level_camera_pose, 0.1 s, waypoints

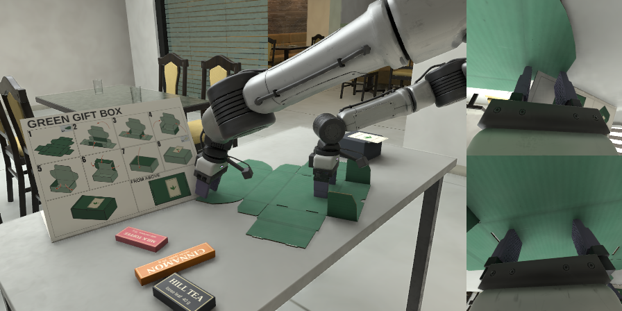R 252 443 968, 0 100 0, -45 0 -89, 90. L -88 431 952, -27 95 14, -48 0 -88, 42. Base. Camera 458, -1 33 94, 100 3 0
R563611492500600500455500411090 L478608488473595514452500412042 B500500500

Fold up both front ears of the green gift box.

R564610493500600500455500411090 L478608488473595515453500412042 B500499500
